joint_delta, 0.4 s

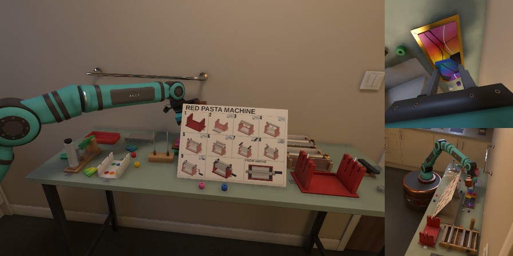R joints 68 32 61 -7 66 51, 403 -925 932, 3 -38 -92, 88 -43 20, 45. Base. Camera -455 -662 1343, 87 -28 -41, -29 -96 3

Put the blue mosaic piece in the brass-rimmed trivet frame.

R515594376381569518496 B500500500
